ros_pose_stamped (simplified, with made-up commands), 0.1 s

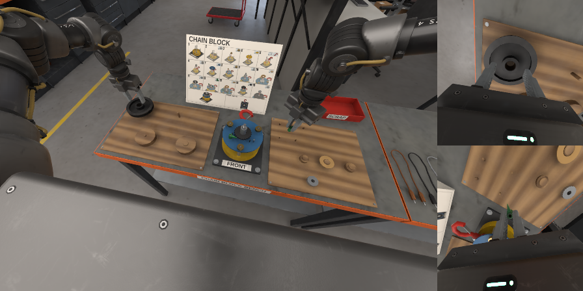R 522 -185 133, 0 0 -100, -71 -70 0, 13. L 599 507 75, -1 0 -100, -3 -100 0, 58. Base. Camera 117 14 588, 51 10 -86, 19 -98 0
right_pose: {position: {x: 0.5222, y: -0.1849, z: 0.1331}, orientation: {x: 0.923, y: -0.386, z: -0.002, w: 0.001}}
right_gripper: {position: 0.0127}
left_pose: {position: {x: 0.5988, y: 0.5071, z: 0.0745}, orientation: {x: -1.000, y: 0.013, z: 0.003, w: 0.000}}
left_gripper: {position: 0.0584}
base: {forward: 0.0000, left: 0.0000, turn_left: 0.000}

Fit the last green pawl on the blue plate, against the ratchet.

right_pose: {position: {x: 0.5012, y: -0.1440, z: 0.1470}, orientation: {x: 0.985, y: -0.173, z: -0.002, w: 0.002}}
right_gripper: {position: 0.0000}
left_pose: {position: {x: 0.5990, y: 0.5068, z: 0.0745}, orientation: {x: -1.000, y: 0.013, z: 0.002, w: 0.000}}
